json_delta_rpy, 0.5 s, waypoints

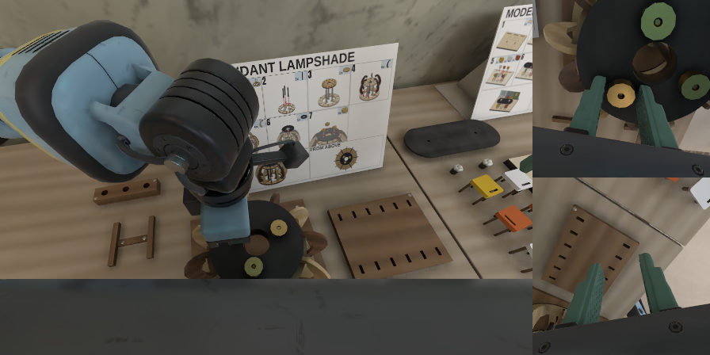R 374 -417 249, 0 1 -100, -55 -83 -1, 36. L 312 47 195, 0 0 -100, -99 -13 1, 32. Base. Head 0 57. Camera 178 0 533, 54 0 -84, 0 -100 0

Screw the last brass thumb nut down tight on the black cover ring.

{"right": {"position": {"x": 0.2, "y": 0.4, "z": 0.2}, "rotation": {"roll": 0.1, "pitch": 0.3, "yaw": 0.0}}, "left": {"position": {"x": -0.3, "y": -0.1, "z": 0.1}, "rotation": {"roll": 0.6, "pitch": 0.0, "yaw": 46.2}}, "base": {"forward": 0.0, "left": -0.2, "turn_left": 0.0}}
